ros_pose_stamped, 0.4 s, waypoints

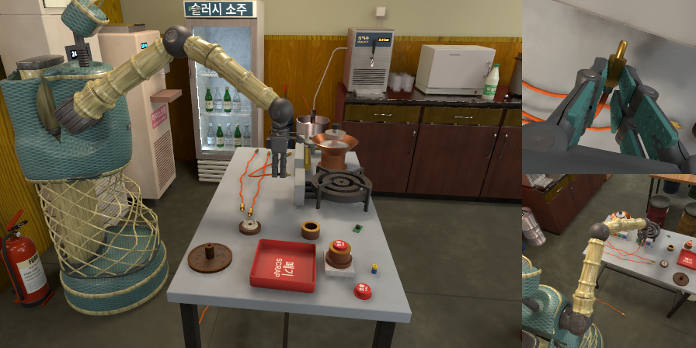R 875 -467 898, 0 0 -100, -17 -99 0, 15. Camera 743 -1652 1448, 5 90 -43, 100 -5 0
pose: {position: {x: 0.8746, y: -0.4669, z: 0.8983}, orientation: {x: -0.996, y: 0.086, z: 0.002, w: 0.002}}
gripper: {position: 0.0153}

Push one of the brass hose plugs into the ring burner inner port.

pose: {position: {x: 0.8733, y: -0.4696, z: 0.8632}, orientation: {x: -0.997, y: 0.082, z: 0.002, w: 0.003}}
gripper: {position: 0.0000}
